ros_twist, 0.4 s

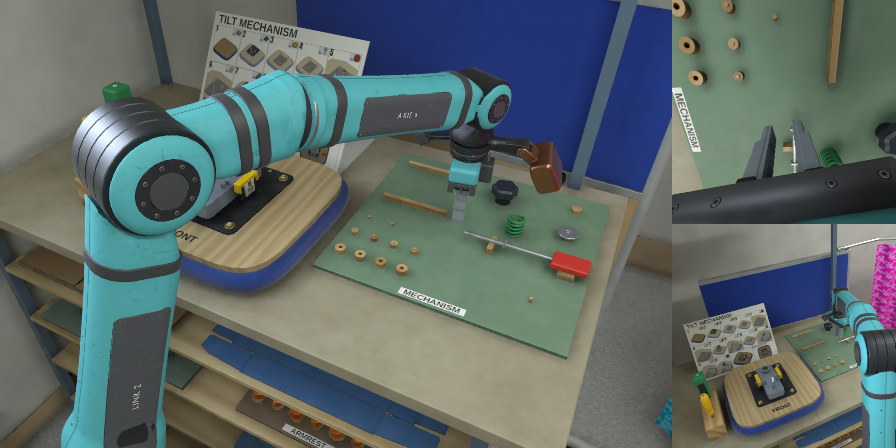R 353 -654 89, 1 1 -100, 85 -52 0, 22. Base. Camera -415 -235 739, 76 -18 -63, -25 -97 -1

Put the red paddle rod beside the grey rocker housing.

twist: {linear: {x: -0.036, y: -0.075, z: -0.040}, angular: {x: -0.01, y: 0.01, z: -0.28}}
gripper: {position: 0.022}
cmd_vel: {linear: {x: 0.000, y: 0.000}, angular: {z: 0.000}}
